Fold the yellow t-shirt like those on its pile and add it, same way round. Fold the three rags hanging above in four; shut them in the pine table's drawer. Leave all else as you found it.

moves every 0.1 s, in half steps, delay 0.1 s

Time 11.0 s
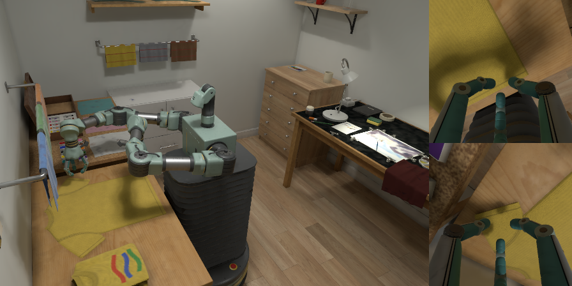C530 R336739573496600498562501421043t500470647i525515646m475515646e382687629 L413736585495600497457501590033t500526646i520488646m480489646e433687520

R486514498499494502500 L507536530
R494506498 L506518515
hold
hold
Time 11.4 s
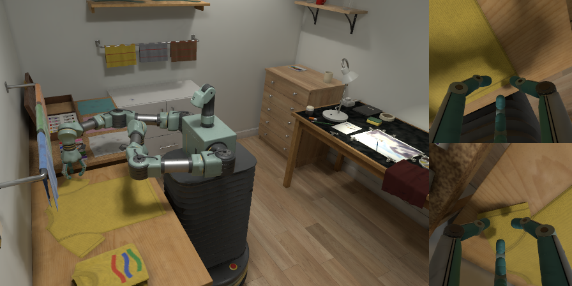C530 R333742572496600498564501423043t500470647i526515646m474515646e382688627 L414742590500600500456500590038t500527646i523487647m477487647e432692523

L502498501500500500500
hold
hold
R503498499 L503498499
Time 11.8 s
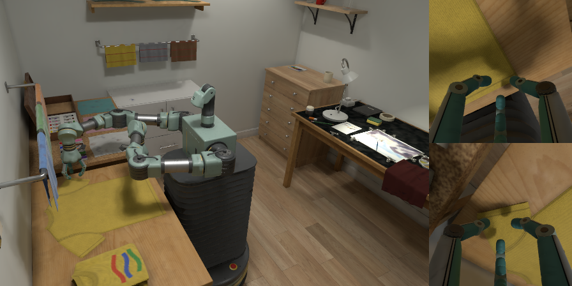C530 R333742572495600498564501423044t500470647i526515646m474515646e382688627 L414742590500600500456500590038t500527646i523487647m477487647e432692523

R501508498 L499508497
R498520499503500499500 L496520494
R498532499503500497500 L494530494
R498534499 L494532494
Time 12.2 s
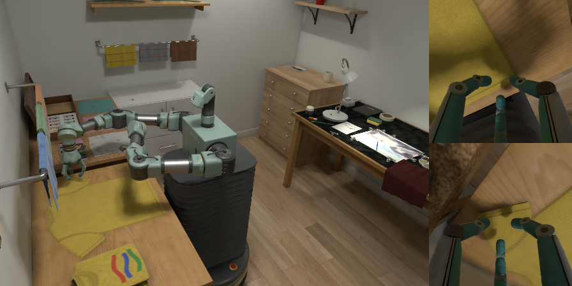C530 R333744572496600498564501423044t500470647i526515646m474515646e382689626 L414744590500600500456500590038t500527646i523487647m477487647e432694523

R501526498501500496500 L497526497
R503516499 L499516497500500500500
R504510499 L502510501
R504508499 L503506499
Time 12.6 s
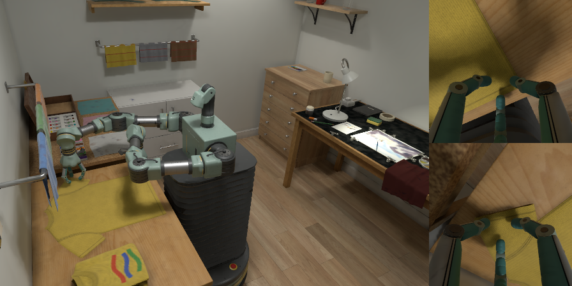C530 R332749572498600499564501423044t500470647i526515646m474515646e382692624 L413748589500600500456500590038t500527646i523487647m477487647e432696523

R504506499 L503506499
R504506499 L503506499
R504504501
R504506501 L504504499
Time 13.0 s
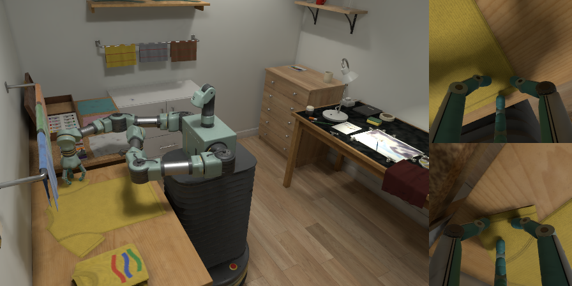C530 R332750572498600499564500423044t500470647i526515646m474515646e382693624 L413750589500600500456500590038t500527646i523487647m477487647e432697522

R502504501 L504504501
R503506499 L502506501
R503506499 L502506501
R504506499 L503506499
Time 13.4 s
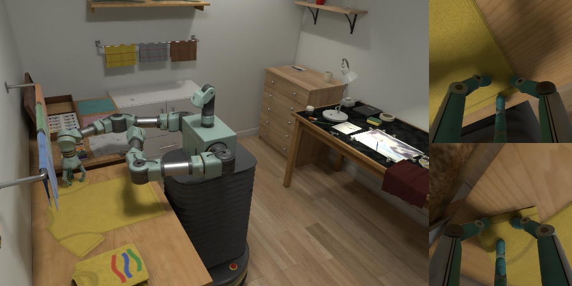C530 R332752572498600499564500423044t500470647i526515646m474515646e382693624 L413751589500600500456500590038t500527646i523487647m477487647e432698523

R504506501 L503504499
L503504499
hold
hold
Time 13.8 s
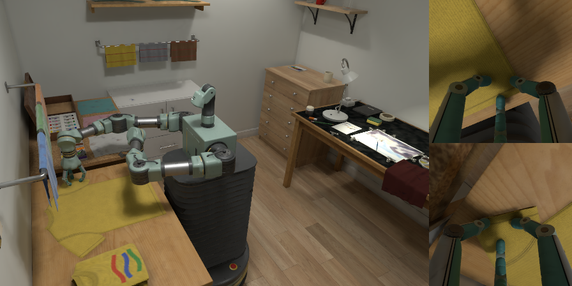C530 R332752572498600499564500423043t500470647i526515646m474515646e382693624 L413752589500600500456500590038t500527646i523487647m477487647e432698523

hold
R504506499t500505500i497498501m504498500 L503502499t500495500i495502500m504502500
R505506497
Rt500505500i497498500m504497500 L503502497t500495500i495502500m504502500
R506504496t500505500i496498500m504497500 L503504497t500495500i496503500m504502500
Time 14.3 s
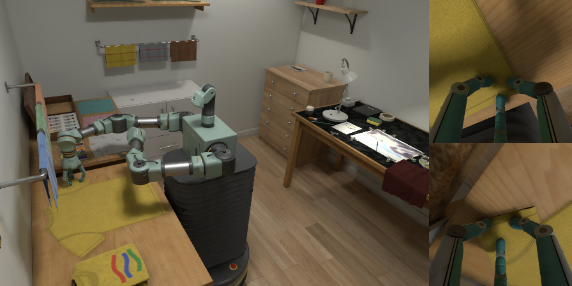C530 R332752572498600499564500423036t500475647i523513646m478513646e382693624 L413752589500600500456500590029t500522646i520489647m480489646e432698522

Rt500505500i496498500m504498500 L504504495t500495500i496503500m504502500
R506504496t500505500m504498500 L504502495t500495500i496502500m504502500
Rt500505500i497498500m504498500 Lt500495500i496502500m504502500
R506506496t500505500i497498500m504498500 L504502495t500495500i496502500m504502500
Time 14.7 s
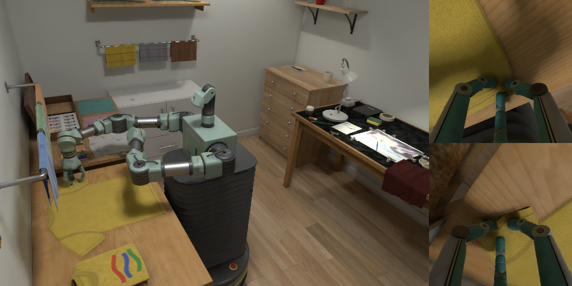C530 R332752571498600499564501423026t500481646i520511646m482510647e382693623 L413752589500600500456500590019t500516646i516491646m485491646e433698522

R506504496t500505500i497498500m504498500 L506504496t500495500i496502500m504502500
R506504496t500504500i497499500m504498500 Lt500495500i496502500m504502500
R506504496t500504500i497499500m504498500 L506502496t500495500i496501500m504502500
Rt500504500i497499500m504498500 Lt500495500i495501500m504502500
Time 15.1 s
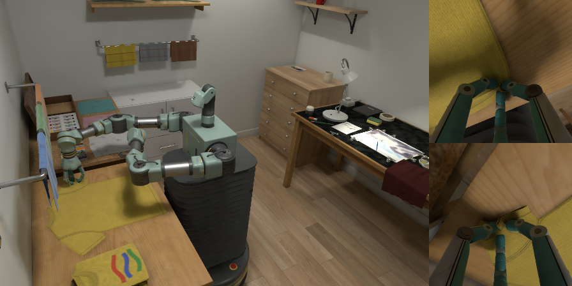C530 R333752570498600499564501423015t500488646i517509646m487508646e382694623 L413752588500600500456500590008t500510647i513494647m489494646e433698521

R505506497t500504500i497499500m504498500 L504504495t500495500i495501500m504502500
Rt500504500i497499500m504498500 Lt500495500i495502500m504502500
R504504499t500504500i497499500m504497500 L503504497t500499500i495502500m505503500
Rt500504500i496498500m505497500 L503504497t500494497i493503497m506504497
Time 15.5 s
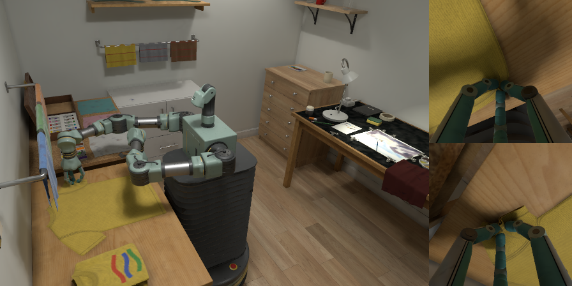C530 R333752570497600499564501423010t500491647i515508646m489506647e383694623 L413751588500600500456500590006t500509648i511494648m490494648e433698521

R504506499t500505500i500501500 L503504497t500483490i481510487m519511487
Rt500502499i499500499m503498498 Lt500474484i471516477m529516477
Rt500511494i487493493m515491491 Lt500472481i469518474m532518473
Rt500520487i475486484m526485480
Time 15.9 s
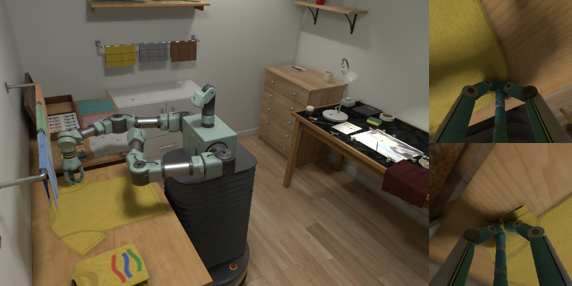C530 R333752570497600499564501423006t500493647i512507645m491506647e383694623 L413752588500600500456500590003t500507647i508494646m491494647e433698521

Rt500526483i471483478m532481473 Lm531519473
Rt500525483
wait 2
R506496500499500502500 L503498497502500501500
R507484498501502504500 L504492495504500501500
R511468493500504506500 L506486494508500503500
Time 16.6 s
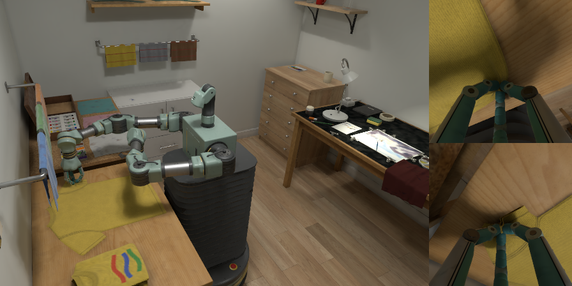C530 R333752570497600499564501423003t500493646i509506644m492506647e382693623 L413752588500600500456500590002t500507647i508495646m491494647e433698520

R513450485499504508500 L508478490511500506500
R518442478497504509500 L510474489513500506500
R520440471496504511500 L511474487515500507500
R523446468496506511500 L511476485515500507500
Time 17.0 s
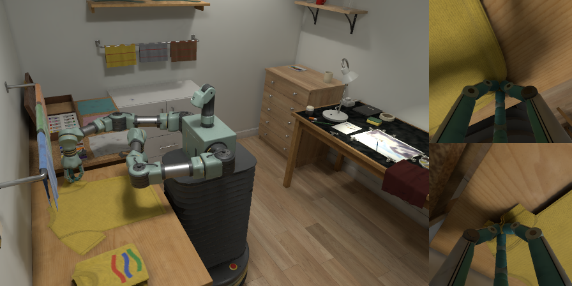C530 R335745568493600498563503422003t500493646i509506644m492506647e382689625 L414749586497600506456494590002t500507647i508495646m491494647e434699515

R525448464496506511500 L509478484515500507500
R526454460498508512500 L510478482516498508500
R527458456498508514500i474484480 L511482480518498508500
R530462453498510512500 L513484479520500511500
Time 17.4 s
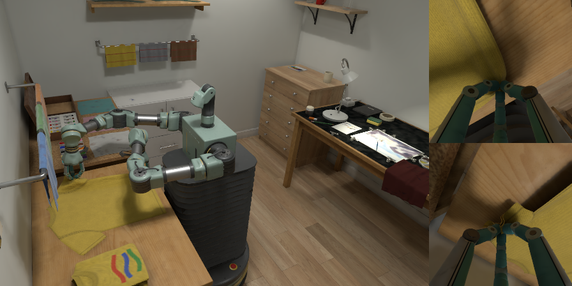C530 R338738562486599497559506420003t500493646i509506644m492506647e383685623 L415745584493599514456484589002t500507647i508495646m491494647e437701509

R531468449498510512500 L515486480518500510500
R532470447498508512500 L515488480518500510500
R533474445500508513500 L515488480516500508500
R532476447499508510500 L515490480516500508500
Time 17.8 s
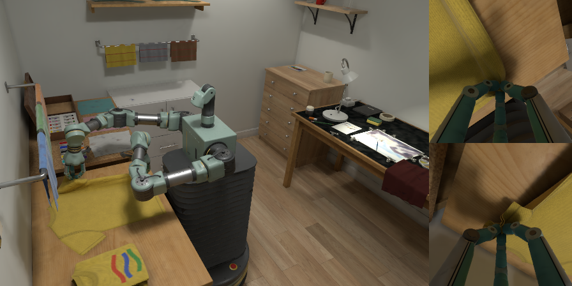C530 R342732553479598497554509417003t500493646i510506644m492506647e384683619 L417743581488596525458472586002t500507647i508495646m491494647e440705501

R532480447499508510500 L513490479515500507500
R528484454499506508500 L513494481513500506500
R523486461500504506500 L511494485511500506500
R516490478
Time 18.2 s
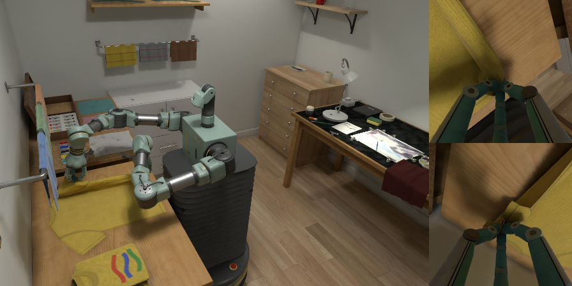C530 R346730546474597497551511415003t500493646i510506644m492506647e386681613 L418742578485594531458465584002t500507647i508495646m491494647e444709495

hold
R505496497
R502498501499500502500
hold
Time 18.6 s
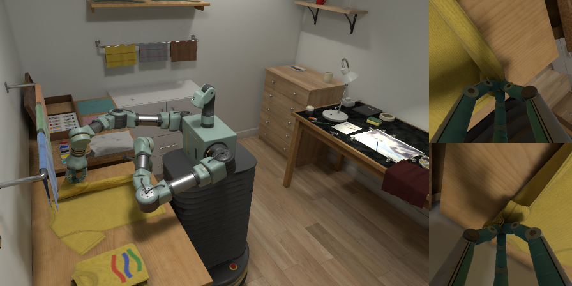C530 R347729544473596498550512414003t500493646i510506644m492506647e386681612 L419742578483593534459462583002t500507647i508495646m491494647e445710494

hold
hold
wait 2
R507498492499502502500 L504498499502500501500
R512498483499504504500 L506498496504500501500
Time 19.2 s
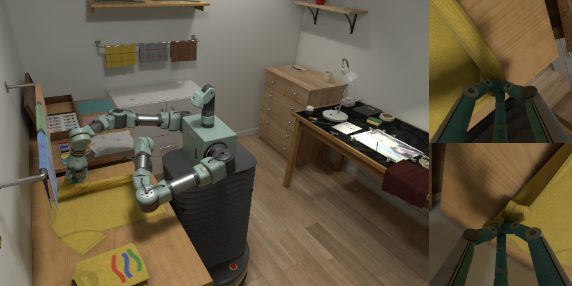C530 R347730543472596498550512414003t500493646i510506644m492506647e386681612 L419742578483593534459462583002t500507647i508495646m491494647e445710494

R519500468500506506500 L508500490508500503500
R525504458499508508500 L511500487509500505500
R527508450499508510500 L512500483513502506500
R528512448498508512500 L512500483513500506500e531540470
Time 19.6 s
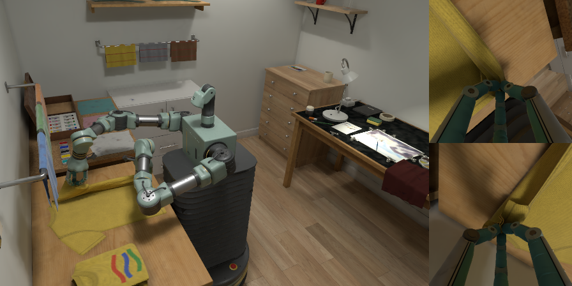C530 R350730538469595498546514413003t500493646i510506644m492507647e388681607 L420742576482591538460458581002t500507647i508495646m491494647e448713491

R528514446498510512500 L512500483513500506500
R530518449498510512500 L512502483513500506500
R529522451498510512500 L512504483515500507500
R526526452498510512500e524510445 L513506481515500507500
